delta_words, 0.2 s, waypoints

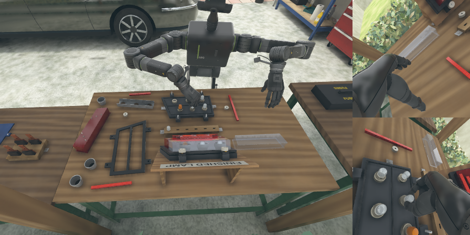R 92 723 684, 0 100 0, 89 0 -46, 7, tips 15 31 124, 15 61 125, 6 46 63, -10 43 56, -22 41 51. L 472 646 663, 0 100 0, 11 0 99, 96, tips 15 12 123, 21 -106 124, 4 -106 125, -13 -107 122, -28 -104 102. Base. Camera 783, 0 77 63, 100 1 0

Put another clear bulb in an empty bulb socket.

R down 3 close 7t501514496i502486495m500499500r500500500l500500500 L right 0
